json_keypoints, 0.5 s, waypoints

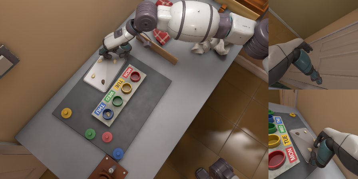R 915 48 40, -8 10 -99, 57 82 4, 15, tips 24 33 133, 26 83 135, 9 54 93. L 494 656 439, 91 36 -18, 40 -81 43, 119, tips 21 14 152, 30 -130 154, 6 -130 154. Base. Camera 551 271 870, 22 -22 -95, -62 -78 4
{"right": {"points": [924.7, 35.4, 158.4, 904.5, 33.4, 38.9, 924.7, 62.3, 40.2], "thumb": [23.9, 33.2, 132.8], "index": [25.6, 83.4, 135.0], "middle": [8.6, 54.4, 92.7]}, "left": {"points": [383.9, 612.9, 460.2, 521.7, 600.1, 468.4, 465.6, 712.7, 409.3], "thumb": [21.4, 13.5, 151.9], "index": [29.9, -129.6, 153.6], "middle": [5.8, -130.1, 154.5]}, "base": [0.0, 0.0, 0.000]}

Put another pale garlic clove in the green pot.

{"right": {"points": [908.5, 48.5, 147.9, 899.5, 39.2, 27.3, 918.9, 67.5, 28.6], "thumb": [23.9, 34.2, 132.8], "index": [25.1, 83.3, 134.9], "middle": [8.6, 54.4, 92.9]}, "left": {"points": [383.4, 613.0, 460.4, 521.2, 600.2, 468.6, 465.2, 712.8, 409.5]}, "base": [0.0, -0.1, 0.000]}
